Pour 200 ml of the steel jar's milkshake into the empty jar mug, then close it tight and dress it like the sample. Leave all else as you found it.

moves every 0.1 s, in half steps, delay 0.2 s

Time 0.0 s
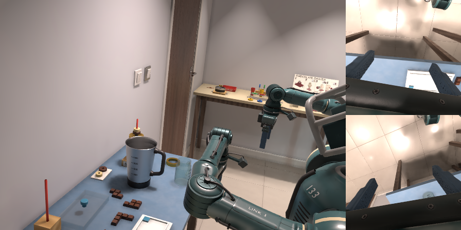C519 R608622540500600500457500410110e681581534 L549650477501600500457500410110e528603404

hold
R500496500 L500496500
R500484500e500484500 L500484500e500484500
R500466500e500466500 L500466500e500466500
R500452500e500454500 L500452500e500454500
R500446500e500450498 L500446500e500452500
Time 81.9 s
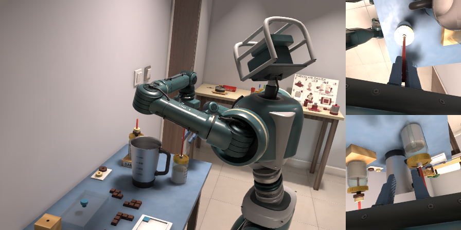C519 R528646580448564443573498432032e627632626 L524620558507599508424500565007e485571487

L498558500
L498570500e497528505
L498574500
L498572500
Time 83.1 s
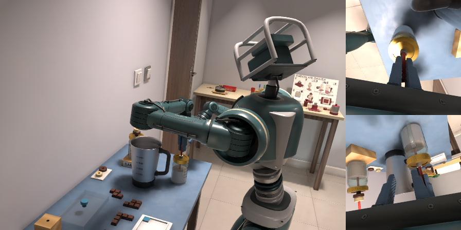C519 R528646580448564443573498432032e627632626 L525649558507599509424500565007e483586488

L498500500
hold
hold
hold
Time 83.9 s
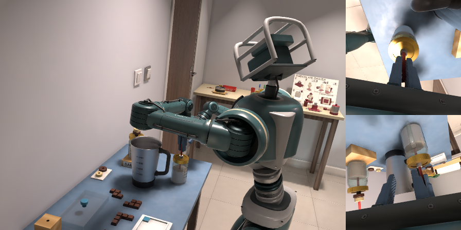C519 R528646580448564443573498432032e627632626 L525649558508599509424500565007e483586487

L500500500500500500514
hold
hold
hold
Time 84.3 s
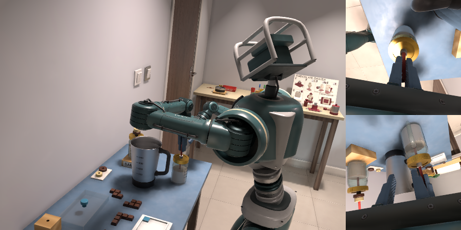C519 R528646580448564443573498432032e627632626 L525649558508599509424500565009e483586487

L500498500
L500490502
L498476502
L498448500
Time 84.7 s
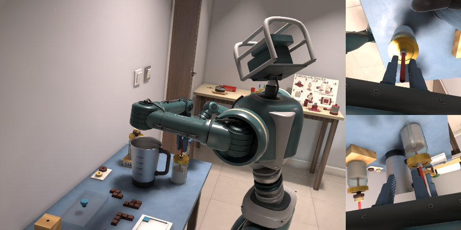C519 R528646580448564443573498432032e627632626 L525649558508599509424500565021e483586487

L494424499500496502503
L482412499500488502500
L465410498500480502500
L443418498502474502500e501456469
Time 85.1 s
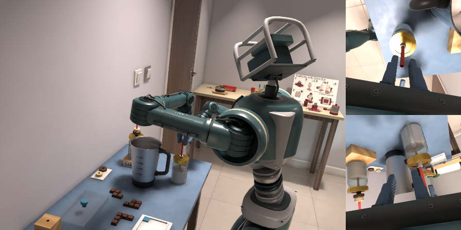C519 R528646580448564443573498432032e627632626 L524638558507599510423499564024e483581487

L422432497505468503506
L404450495505464503500
L395466492505464503503
L389484493505464503500
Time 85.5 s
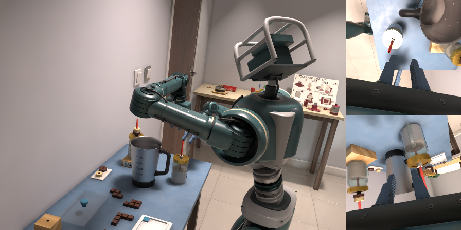C519 R528646580448564443573498432032e627632626 L512621558503599512412497548030e483572481

L389498493507464503503e495504472
L389514493506464501500e495510474
L389524493506466501503e495516483
L393538494507466503500e494524489
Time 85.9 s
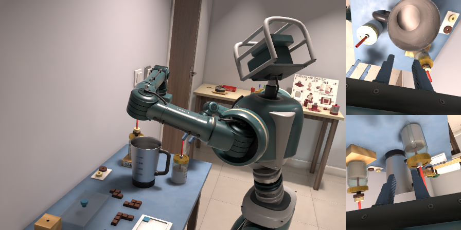C519 R528646580448564443573498432032e627632626 L489617557498599516403494523036e482572473

L397550494509464503504e494526489
L408562494509464503500
L414572495509464503503
L424580497510466500500
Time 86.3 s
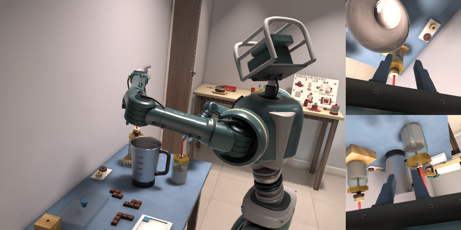C519 R528646580448564443573498432032e627632626 L466624556493598519400493497043e481576470

L432588496510466500503
L442596496510466500500
L453600498510466500503
L465598500512468500500e499544508
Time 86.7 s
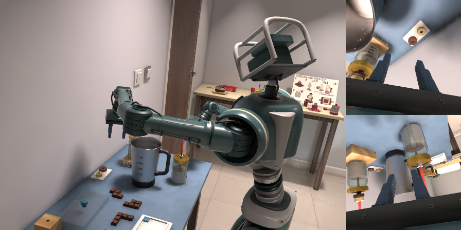C519 R528646580448564443573498432032e627632626 L449641555487596523405494470049e480586470

L474588501510472500500
L484564501508480501500
L492542501506486499500
L496520499
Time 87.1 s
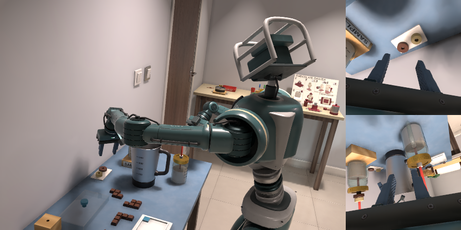C519 R528646580448564443573498432032e627632626 L441662554482595526414498448052e480596472

hold
hold
hold
L499506504
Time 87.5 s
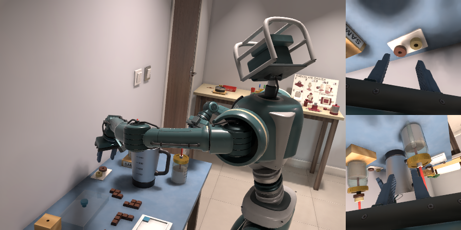C519 R528646580448564443573498432032e627632626 L439667555480594528418500443052e480599472

L496516511
L493532519
L490542526
L486548527
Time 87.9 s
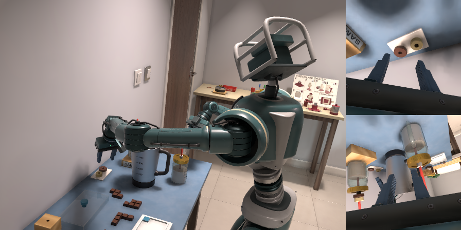C519 R528646580448564443573498432032e627632626 L439669555480594528418500443052e481600473

L486550527
L490544522
L491536516
L493524507
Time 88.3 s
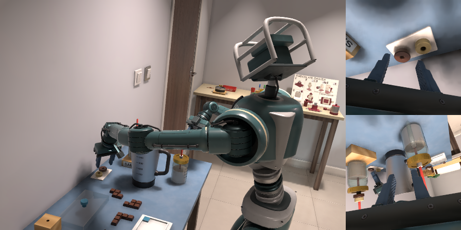C519 R528646580448564443573498432032e627632626 L437679561481594528418500443052e483606483

L497514505
L498504502
hold
L500500500500500500484
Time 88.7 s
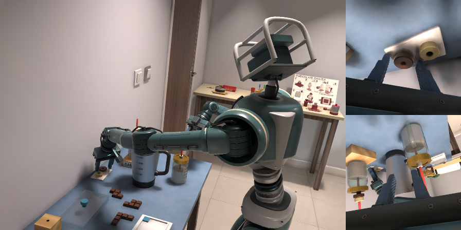C519 R528646580448564443573498432032e627632626 L435685563481594528418500443052e486610488

hold
hold
L500500500
hold
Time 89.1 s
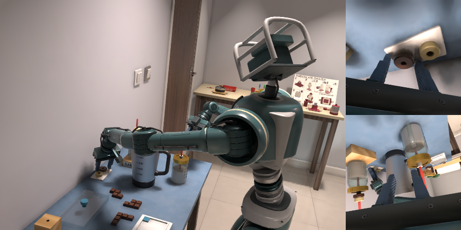C519 R528646580448564443573498432032e627632626 L435685563481594528418500443044e486610488

L500500500500500500497
hold
L500500500500500500496
L500500500500500500490
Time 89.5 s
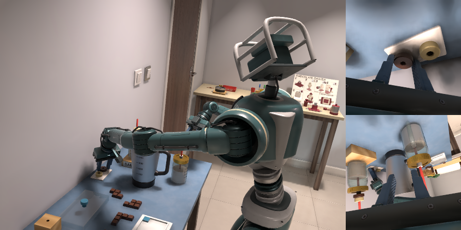C519 R528646580448564443573498432032e627632626 L435685563481594528418500443036e486610488

L500498500
L500488500
L500484500
hold
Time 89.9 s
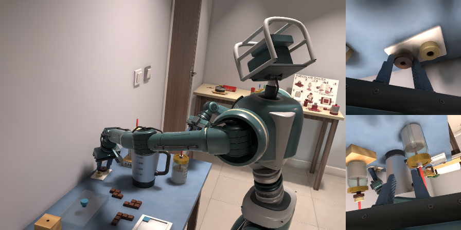C519 R528646580448564443573498432032e627632626 L435685563481594528418500443035e486610488

hold
hold
L500502500
L500504500
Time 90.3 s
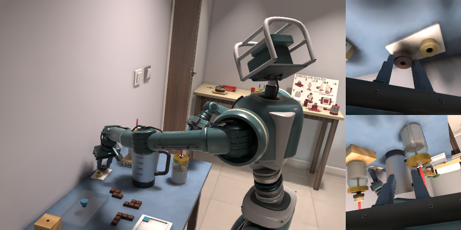C519 R528646580448564443573498432032e627632626 L435683563481594528418500443035e485609488

L500508500
L500508500
L500504500500500500512
L500502502
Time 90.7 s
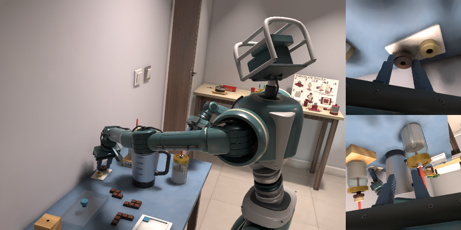C519 R528646580448564443573498432032e627632626 L435684563481594528418500443035e486610488

hold
hold
hold
L500502500
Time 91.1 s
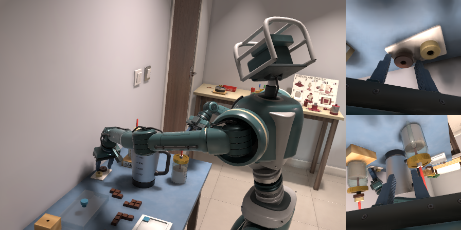C519 R528646580448564443573498432032e627632626 L435685564481594528418500443047e486610489

L498506502
L498508502
L498506502
hold
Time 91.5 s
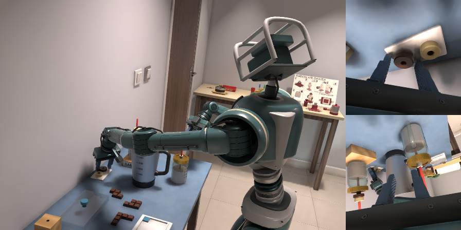C519 R528646580448564443573498432032e627632626 L435685564481594528418500443047e486610489

hold
L498502500500500500496
L496502503500500500489
hold
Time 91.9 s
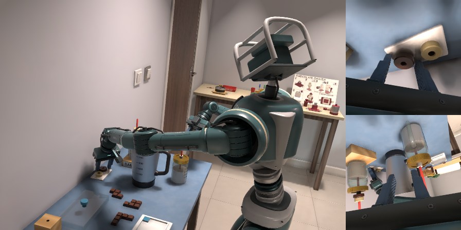C519 R528646580448564443573498432032e627632626 L435686564481594528418500443047e487611490

hold
L500502500500500500497
hold
L500502500500500500490
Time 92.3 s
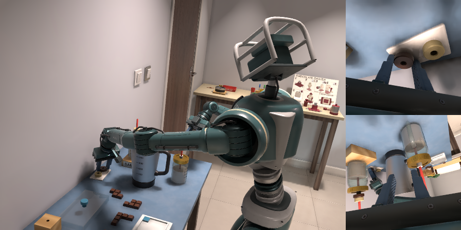C519 R528646580448564443573498432032e627632626 L435686564481594528418500443037e487611491

hold
hold
L500500500
hold
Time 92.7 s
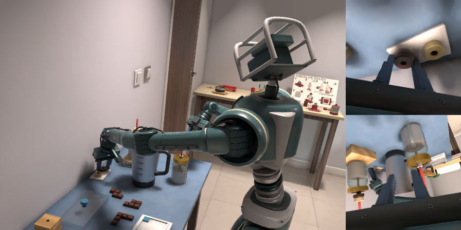C519 R528646580448564443573498432032e627632626 L435686564481594528418500443035e487611491

hold
L500498500500500500508
L500496500
L500488500
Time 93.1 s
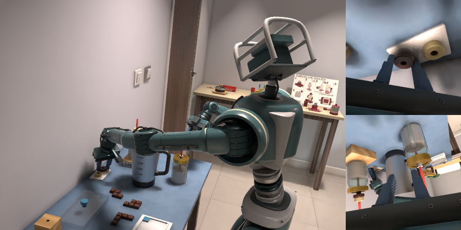C519 R528646580448564443573498432032e627632626 L435686564481594528418500443035e487611490

L500482500
L500478500500500500508
L500478500
L500486500
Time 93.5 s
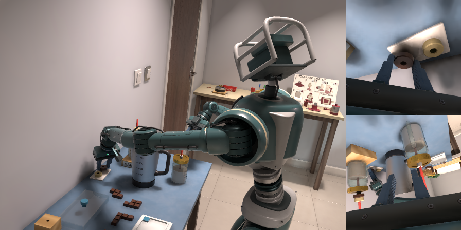C519 R528646580448564443573498432032e627632626 L435684564481594528418500443036e486610489

hold
hold
L501486494500502500500
L506470487500506500500
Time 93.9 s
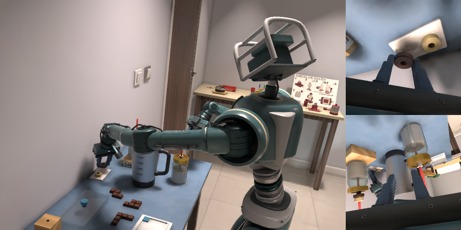C519 R528646580448564443573498432032e627632626 L435681564481594528418500443036e485608488

L510444474500510500500
L516426465500512500500
L521410456500514500500e479450427
L528406454500516498500e485448427
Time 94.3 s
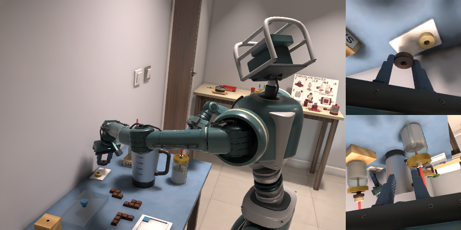C519 R528646580448564443573498432032e627632626 L436674561482594529415500447036e483605482

L534404453500518498500e491450428
L541406454500518498500
L549408457500518498500
L556412460500518498500
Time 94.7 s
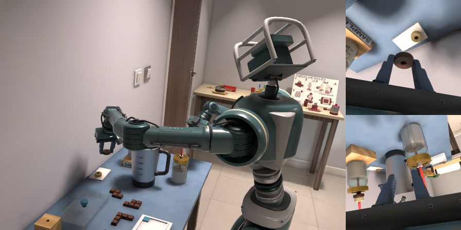C519 R528646580448564443573498432032e627632626 L441654552485594531410500457036e480594466

L564416462500518498500
L573420465500518498500
L580426470500518500500e511466457
L587434476500516500500e511470461
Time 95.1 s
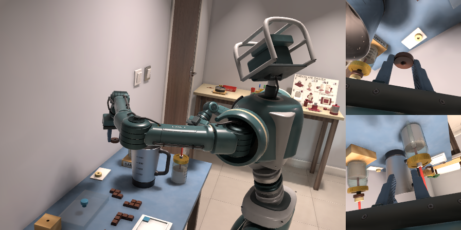C519 R528646580448564443573498432032e627632626 L453635543489594532405500469036e480587453

L597444483500516498500e510474474
L601452488498518498500
L605464498498518498500
L609474507500518498500
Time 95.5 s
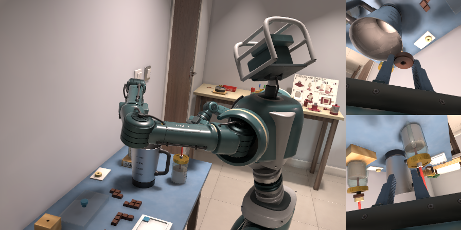C519 R528646580448564443573498432032e627632626 L471621537493594534402499480036e483581444

L611488519500518498500
L608500528500518500500e493484540
L604514538500518500500e492482556
L596524550500518498500
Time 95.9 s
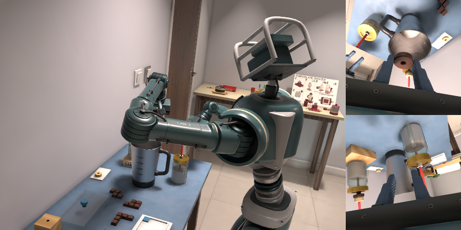C519 R528646580448564443573498432032e627632626 L493615538497594534400500493036e483578446

L584536560500518498500
L571544567500516500500
L557548569500516500500
L545548569502514500500
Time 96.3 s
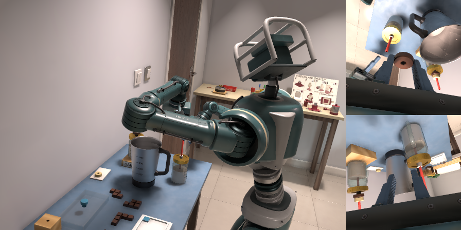C519 R528646580448564443573498432032e627632626 L514620547502594533400500507036e481576461

L526538554502510500500
L514524534500506500500
L505510515500504500500
L501504504
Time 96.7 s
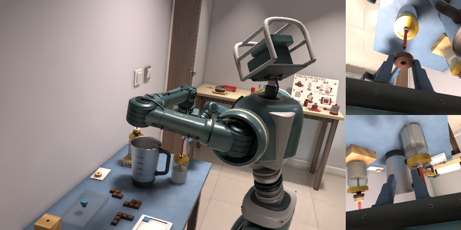C519 R528646581448564443573498432032e627632626 L524630561505594533401500517036e481580479

hold
hold
L499502496
L499504492
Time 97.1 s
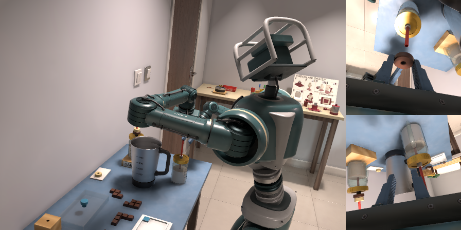C519 R528646580448564443573498432032e627632626 L525631563506594533402500518036e482581481

L497508484e497498484
L497510480e497498480
L495508483
L498508488
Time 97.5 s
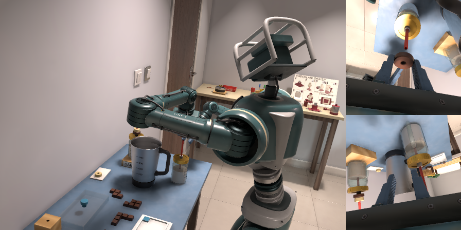C519 R528646580448564443573498432032e627632626 L525632561506594533402500518036e481581479

hold
hold
hold
L500500500
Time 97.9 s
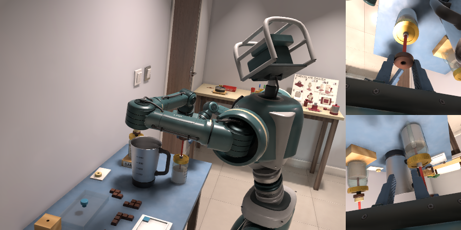C519 R528646580448564443573498432032e627632626 L524634559506594533402500518036e481581476

hold
L500504500
L500506500
L500508500
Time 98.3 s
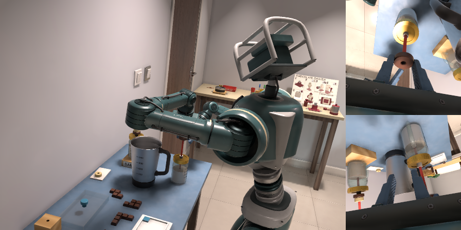C519 R528646580448564443573498432032e627632626 L524634559506594533402500518036e481581476

L500508500
L500510500
L500510500
L500508500
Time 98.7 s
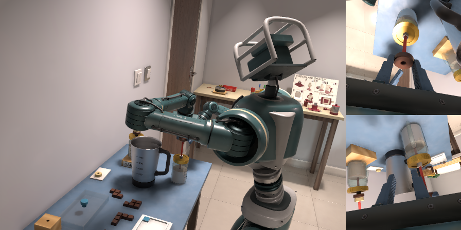C519 R528646580448564443573498432032e627632626 L524635559506594533402500518036e481582476

L500508500
L500506500
L500504500
L500502500
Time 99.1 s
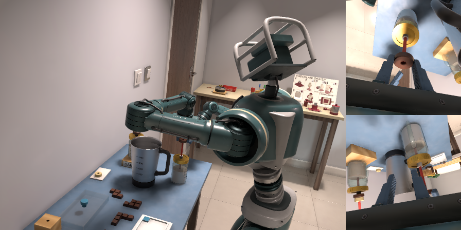C519 R528646580448564443573498432032e627632626 L524637559506594533402500518036e481583477

hold
hold
L500508500
L500518498
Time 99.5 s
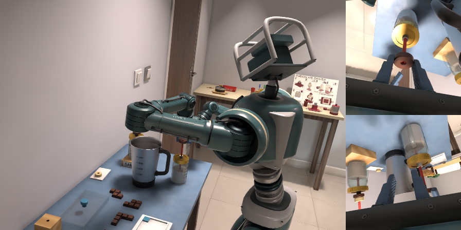C519 R528646580448564443573498432032e627632626 L524638559506594533402500518036e481584477

L500532498
L500542498
L502548500
L502550498
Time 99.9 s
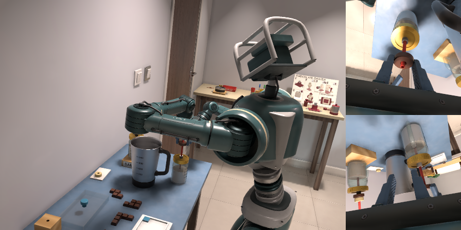C519 R528646580448564443573498432032e627632626 L524641558506594533402500518036e480586477

L500542500
L500532498
L500518500
L500510500
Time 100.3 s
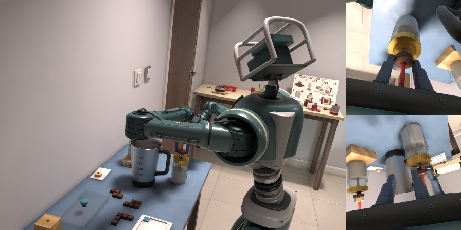C519 R528646580448564443573498432032e627632626 L525651558506594533402500518036e480592477

hold
hold
L500500500
hold
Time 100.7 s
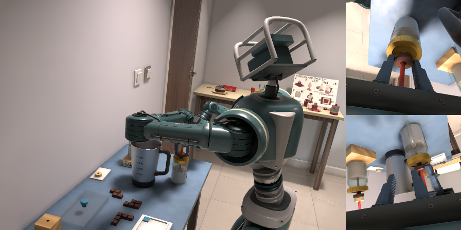C519 R528646580448564443573498432032e627632626 L525654558506594533402500518036e480593477

hold
hold
L500500500500500500516
hold
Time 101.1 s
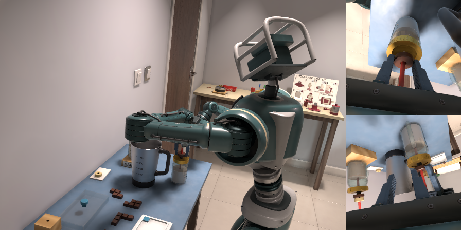C519 R528646580448564443573498432032e627632626 L525654558506594533402500518036e480593477

hold
hold
L500496500
L500484500
